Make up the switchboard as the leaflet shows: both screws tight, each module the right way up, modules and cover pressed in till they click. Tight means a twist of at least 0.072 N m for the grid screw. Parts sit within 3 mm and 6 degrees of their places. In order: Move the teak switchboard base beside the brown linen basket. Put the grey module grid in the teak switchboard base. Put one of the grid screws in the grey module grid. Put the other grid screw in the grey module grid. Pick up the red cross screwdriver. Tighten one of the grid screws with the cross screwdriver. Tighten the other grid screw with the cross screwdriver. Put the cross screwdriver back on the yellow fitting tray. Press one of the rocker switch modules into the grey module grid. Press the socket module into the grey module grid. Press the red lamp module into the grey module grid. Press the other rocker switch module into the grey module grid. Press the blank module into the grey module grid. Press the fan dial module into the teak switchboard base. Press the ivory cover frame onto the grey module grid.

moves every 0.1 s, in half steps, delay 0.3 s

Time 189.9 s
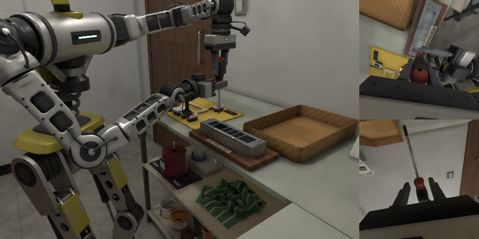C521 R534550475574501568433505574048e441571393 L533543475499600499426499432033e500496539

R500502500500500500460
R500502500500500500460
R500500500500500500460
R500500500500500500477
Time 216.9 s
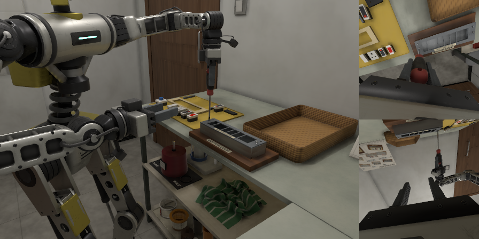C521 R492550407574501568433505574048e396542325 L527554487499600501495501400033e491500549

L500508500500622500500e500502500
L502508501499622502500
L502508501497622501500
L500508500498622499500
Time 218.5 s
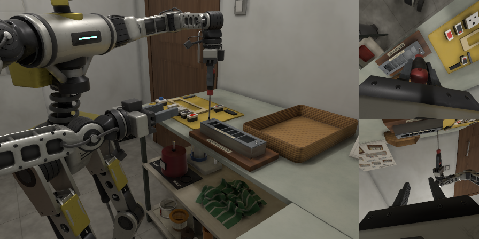C521 R492550407574501568433505574048e396542325 L527554487499600500519500598033e491500549

L500500500500382500500
L500500500502382501500e499494502
L500500500502382501500
L500498500501382498500
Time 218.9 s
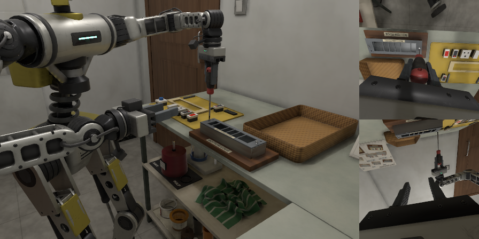C521 R492550407574501568433505574048e396542325 L527553487499600500451500587033e491500549

L500500500501382498500
L500500500500382500500e501498498
L500500500500382500500
L500498500500382500500
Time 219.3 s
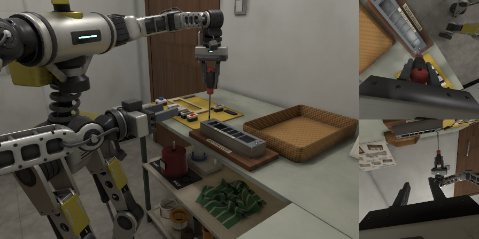C521 R492550407574501568433505574048e396542325 L527553487499600500404499528033e491500549

L500500500500382500500e501496498
L500500500500382500500
L501500498502382501500
L500500500502382501500
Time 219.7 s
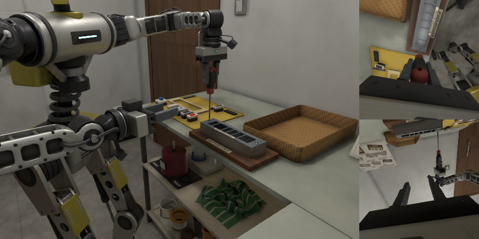C521 R492550407574501568433505574048e396542325 L527553487499600500424499435033e491500549

L500500500500382500500e497494501
L500498500500382500500
L500498500502382501500
L500500500502384501500
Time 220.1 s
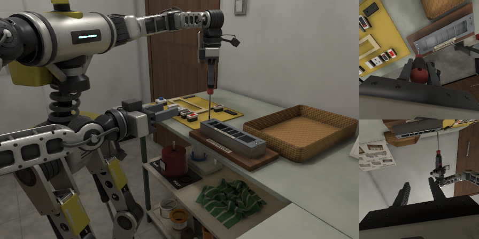C521 R492550407574501568433505574048e396542325 L527553487499600500502500400033e491500549

L500502500500384500500
L500502500500382500500e501496498
L500504500502390501500
L500508500502430501500
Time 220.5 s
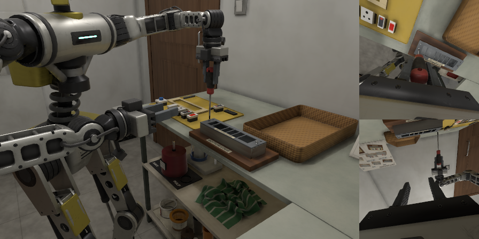C521 R492550407574501568433505574048e396542325 L527553487499600500578501438033e491499549

L500512500500474500500
L500510500
hold
hold
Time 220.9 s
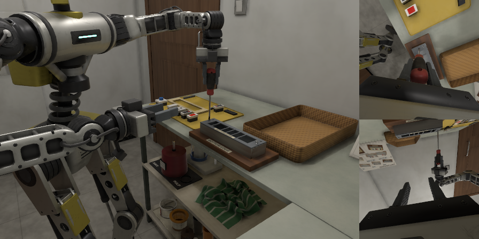C521 R492550407574501568433505574048e396541325 L527554487499600500600501497033e491499549

L500510500500552500500
L500510500498602499500
L500508500498620499500e497500503
L502508501498622499500e497498503
L502508501498622499500e497500503
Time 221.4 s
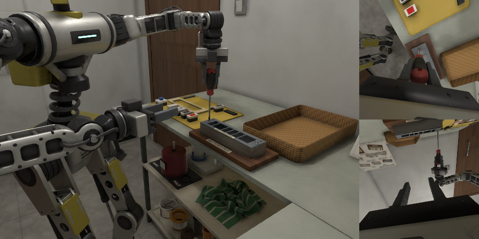C521 R492550407574501568433505574048e396542325 L527554487499600501599501484033e491499549

L502508501498622499500
L500508500498622499500
L500508500498622499500
L500508500498624499500
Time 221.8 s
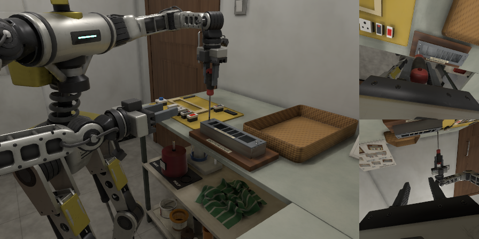C521 R492550407574501568433505574048e396542325 L527554487499600500549501413033e491499549

L502508501498624499500e497500503
L502508501498622499500e497498503
L500508500500622500500e499502502
L500508500500622500500e499502502
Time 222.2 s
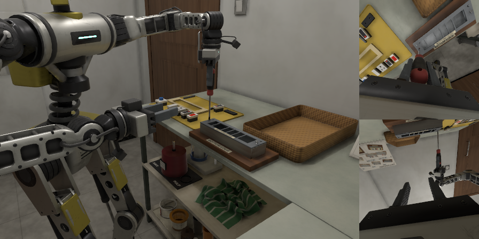C521 R492550407574501568433505574048e396542325 L527554487499600500463500407033e491500549

L502508501498622499500
L502508501497624501500
L502508501499624502500
L500508500500622500500
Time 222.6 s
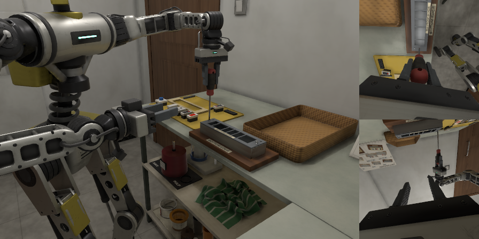C521 R492550407574501568433505574048e396542325 L527554487500600501404500471033e491499549

L500508500498622499500e497498503
L499508502498622499500
L500508500498622499500
L502508501500624500500
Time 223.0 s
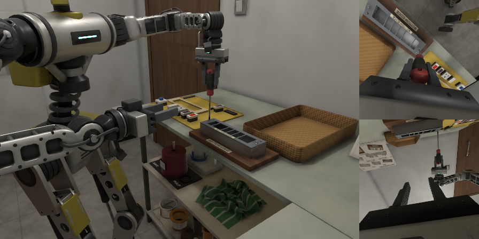C521 R492550407574501568433505574048e396542325 L527554486499600501418499557033e492500549

L502508501500614500500
L502500501
L502494501500498500500
L500492500500442500500
